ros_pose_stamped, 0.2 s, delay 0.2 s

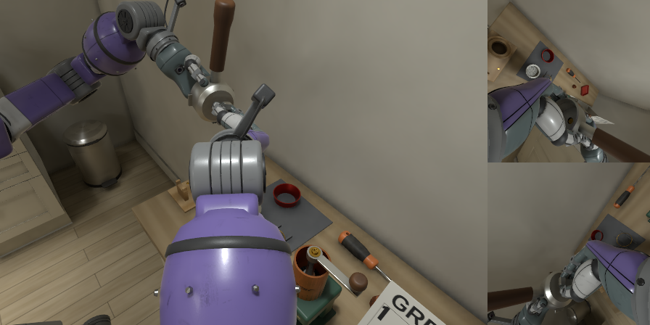R 521 -6 366, 1 100 0, 71 0 -71, 13, tips 14 28 124, 24 53 125, 7 60 126, -10 40 66. L 523 46 374, 0 -100 1, -49 1 87, 64, tips 13 -11 124, 21 -89 125, 4 -91 125, -13 -86 121. Base. Camera 346 -409 646, 34 67 -66, 89 -46 -1
right_pose: {position: {x: 0.5215, y: -0.0059, z: 0.3657}, orientation: {x: -0.654, y: -0.267, z: -0.273, w: 0.653}}
right_gripper: {position: 0.0130}
right_thumb: {thumb_x: 0.0139, thumb_y: 0.0284, thumb_z: 0.1242}
right_index: {index_x: 0.0238, index_y: 0.0527, index_z: 0.1251}
right_middle: {middle_x: 0.0065, middle_y: 0.0601, middle_z: 0.1260}
right_ring: {ring_x: -0.0098, ring_y: 0.0402, ring_z: 0.0657}
left_pose: {position: {x: 0.5231, y: 0.0462, z: 0.3737}, orientation: {x: 0.680, y: -0.179, z: 0.182, w: 0.687}}
left_gripper: {position: 0.0639}
left_thumb: {thumb_x: 0.0129, thumb_y: -0.0113, thumb_z: 0.1243}
left_index: {index_x: 0.0208, index_y: -0.0890, index_z: 0.1255}
left_middle: {middle_x: 0.0035, middle_y: -0.0915, middle_z: 0.1255}
left_ring: {ring_x: -0.0129, ring_y: -0.0862, ring_z: 0.1214}
base: {forward: 0.0000, left: 0.0000, turn_left: 0.000}

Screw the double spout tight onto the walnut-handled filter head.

right_pose: {position: {x: 0.5195, y: -0.0056, z: 0.3658}, orientation: {x: -0.707, y: 0.003, z: -0.002, w: 0.707}}
right_gripper: {position: 0.0000}
right_thumb: {thumb_x: 0.0187, thumb_y: 0.0619, thumb_z: 0.1105}
right_index: {index_x: 0.0198, index_y: 0.0366, index_z: 0.1169}
right_middle: {middle_x: 0.0054, middle_y: 0.0402, middle_z: 0.1164}
right_ring: {ring_x: -0.0098, ring_y: 0.0403, ring_z: 0.0606}
left_pose: {position: {x: 0.5185, y: 0.0469, z: 0.3768}, orientation: {x: 0.555, y: -0.428, z: 0.430, w: 0.570}}
left_gripper: {position: 0.0491}
left_thumb: {thumb_x: 0.0168, thumb_y: -0.0602, thumb_z: 0.1083}
left_index: {index_x: 0.0190, index_y: -0.0586, index_z: 0.1208}
left_middle: {middle_x: 0.0056, middle_y: -0.0730, middle_z: 0.1232}
left_ring: {ring_x: -0.0111, ring_y: -0.0779, ring_z: 0.1210}
base: {forward: 0.0000, left: 0.0001, turn_left: 0.000}
